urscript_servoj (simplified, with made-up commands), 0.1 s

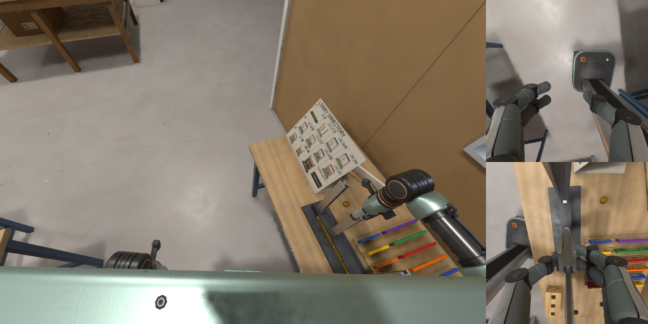R joints -17 51 115 48 -90 91, 343 -402 282, 0 0 -100, 32 -95 0, 18, tips 0 -17 145, 12 17 147, -12 18 146. L joints -51 4 139 1 -87 91, 152 252 241, 0 3 -100, -4 -100 -3, 49, tips 0 34 146, 12 -32 146, -12 -32 146. Torso joints 923. Base. Camera 122 0 942, 55 1 -83, 2 -100 0
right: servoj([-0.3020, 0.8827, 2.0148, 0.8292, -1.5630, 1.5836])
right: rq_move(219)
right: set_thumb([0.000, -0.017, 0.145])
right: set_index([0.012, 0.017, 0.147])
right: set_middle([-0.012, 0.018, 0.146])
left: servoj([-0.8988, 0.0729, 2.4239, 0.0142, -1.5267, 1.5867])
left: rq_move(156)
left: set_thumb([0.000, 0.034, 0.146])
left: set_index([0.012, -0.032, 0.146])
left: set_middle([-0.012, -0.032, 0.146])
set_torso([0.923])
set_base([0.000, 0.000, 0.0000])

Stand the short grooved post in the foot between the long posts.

right: servoj([-0.3026, 0.8739, 2.0109, 0.8205, -1.5617, 1.5778])
right: rq_move(249)
right: set_thumb([0.000, 0.007, 0.133])
right: set_index([0.012, -0.003, 0.138])
right: set_middle([-0.012, -0.002, 0.138])
left: servoj([-0.8992, 0.0744, 2.4239, 0.0152, -1.5262, 1.5878])
left: rq_move(155)
left: set_index([0.012, -0.033, 0.147])
left: set_middle([-0.012, -0.033, 0.147])
set_base([0.000, 0.000, 0.0002])
